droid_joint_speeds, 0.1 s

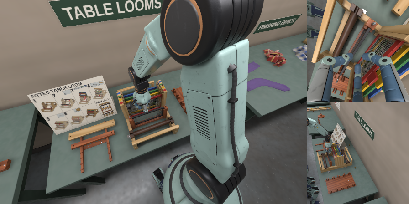R joints -3 16 120 1 38 12, 385 28 203, -4 2 -100, 99 -16 -4, 27, tips 0 -22 147, 18 11 147, -19 11 147. Torso joints 278. Base. Head -31 54. Camera 34 172 779, 50 -30 -81, -52 -86 0

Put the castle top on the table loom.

[-0.40, -0.06, -0.39, -0.09, 0.41, 0.47, 0.75, 0.000, -0.027, 0.000, 0.026, 0.010, 0.000, -0.023, 0.009, 0.006, 0.000, 0.000, 0.000, 0.00, 0.00, 0.00]
